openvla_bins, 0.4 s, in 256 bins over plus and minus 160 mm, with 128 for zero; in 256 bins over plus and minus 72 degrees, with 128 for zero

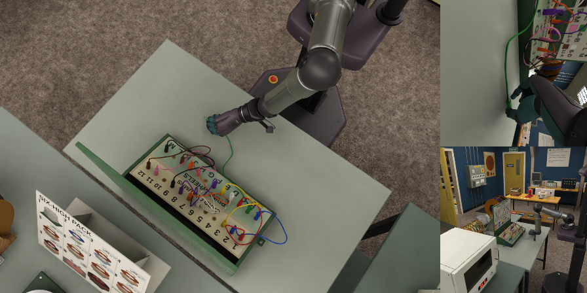R -27 -87 1461, -60 -24 76, -62 74 -25, 10, tips 15 29 124, 15 65 125, 6 43 74, -10 40 66, -21 39 59. Base. Camera 2192, -1 -32 -95

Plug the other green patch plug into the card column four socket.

128 129 129 128 128 128 15 128 132 128 128 124 128 128 128 128 128 128 128 128 128 128 128 128 128
